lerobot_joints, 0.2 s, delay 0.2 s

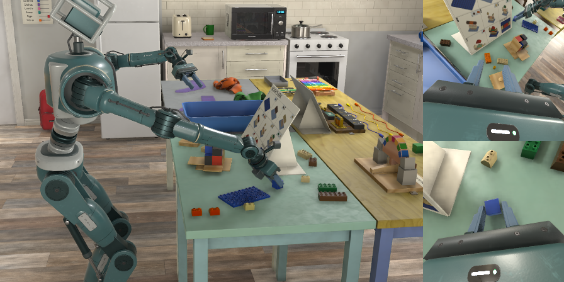R joints 74 37 -96 41 -64 32 -31, 708 -347 27, 61 25 -76, 36 -93 -1, 36. L joints 65 72 -58 95 -58 57 -48, 529 287 250, 42 -71 -56, -86 -51 0, 42. Torso joints 386. Base. Camera 82 -2049 797, 21 92 -32, 98 -22 1
{"right_j1.pos": 73.9, "right_j2.pos": 36.7, "right_j3.pos": -96.4, "right_j4.pos": 40.8, "right_j5.pos": -64.2, "right_j6.pos": 32.3, "right_j7.pos": -31.5, "right_grip.pos": 33, "left_j1.pos": 65.1, "left_j2.pos": 71.9, "left_j3.pos": -57.9, "left_j4.pos": 94.6, "left_j5.pos": -58.2, "left_j6.pos": 57.1, "left_j7.pos": -48.4, "left_grip.pos": 39, "t1.pos": 386.3, "forward.pos": 0.0, "left.pos": 0.0, "turn_left.pos": 0.0}

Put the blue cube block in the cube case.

{"right_j1.pos": 74.5, "right_j2.pos": 37.1, "right_j3.pos": -96.8, "right_j4.pos": 41.6, "right_j5.pos": -64.6, "right_j6.pos": 32.4, "right_j7.pos": -30.6, "right_grip.pos": 21, "left_j1.pos": 65.1, "left_j2.pos": 71.9, "left_j3.pos": -57.9, "left_j4.pos": 94.6, "left_j5.pos": -58.2, "left_j6.pos": 57.1, "left_j7.pos": -48.4, "left_grip.pos": 39, "t1.pos": 386.4, "forward.pos": 0.2, "left.pos": -0.1, "turn_left.pos": 0.0}
